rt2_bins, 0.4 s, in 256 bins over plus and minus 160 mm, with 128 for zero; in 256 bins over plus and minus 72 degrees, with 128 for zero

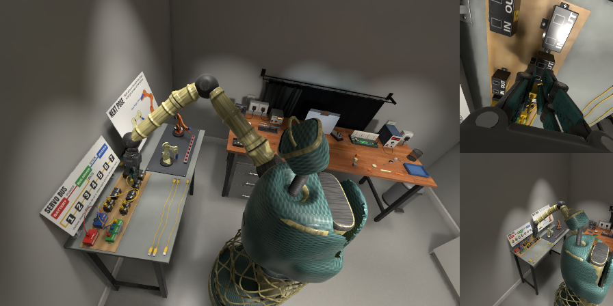R 803 -284 87, 2 26 -96, -100 9 0, 13. Base. Camera 402 508 1140, -10 -71 -70, -99 0 15

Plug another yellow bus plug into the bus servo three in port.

0 125 128 121 128 128 128 255 128 128 128
